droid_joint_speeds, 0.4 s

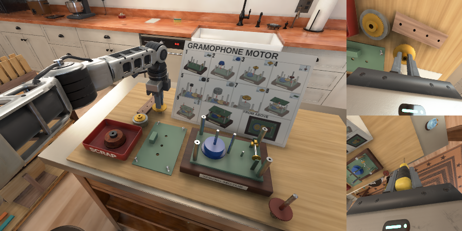R joints 127 65 -99 94 -73 113 -134, 403 -366 327, 2 -1 -100, -25 -97 1, 29. L joints 80 22 -81 41 80 -87 -71, 608 246 62, 0 0 -100, 100 1 0, 15. Torso joints 490. Base. Head 18 41. Camera 120 26 461, 72 24 -66, 31 -95 0

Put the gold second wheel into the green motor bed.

[0.00, 0.00, 0.00, 0.00, 0.00, 0.00, 0.00, 0.83, 0.26, 0.07, 0.11, 0.29, 0.03, -0.37, 0.20, 1.00, 0.000, 0.000, 0.000, 0.000, 0.00, 0.00]
